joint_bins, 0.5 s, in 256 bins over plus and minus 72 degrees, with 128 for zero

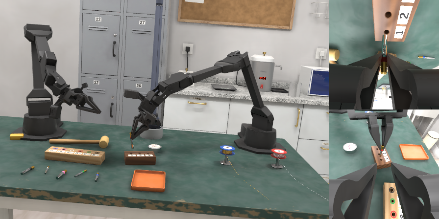R joints 27 -18 141 80 42 59, 293 -200 166, 20 84 -50, 97 -11 20, 20. L joints 62 31 76 11 43 -26, 316 -69 93, 12 -51 -85, 99 16 5, 7. Camera 1517 -17 454, -98 4 -21, 3 100 7

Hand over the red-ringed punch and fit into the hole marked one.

128 128 128 128 128 128 76 125 125 143 148 108 108 0
